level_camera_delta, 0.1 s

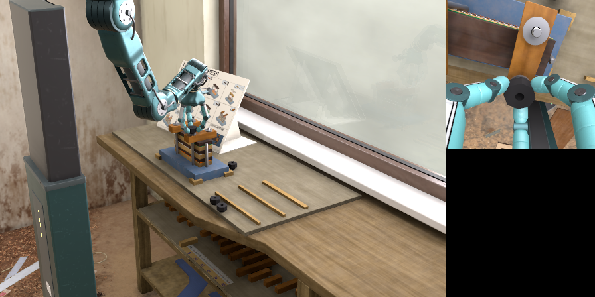R -115 728 2031, 0 100 0, 29 0 -96, 30, tips 0 -24 152, 19 11 152, -20 12 152. Base. Camera 926, 0 37 93, 100 0 0

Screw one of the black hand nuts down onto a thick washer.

R499499501500553500485t500509496i489493494m512493494 B500500500
